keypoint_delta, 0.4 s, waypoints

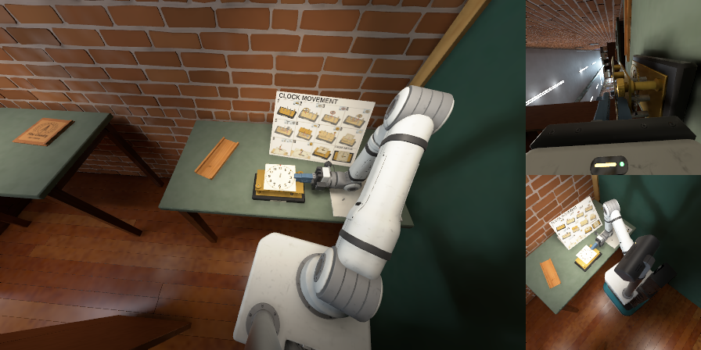R 141 616 397, -100 0 7, 0 100 0, 12. Base. Camera 708, 0 83 55, 100 0 0

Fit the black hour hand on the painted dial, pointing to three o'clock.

R520494499500502502500502502 B501500500
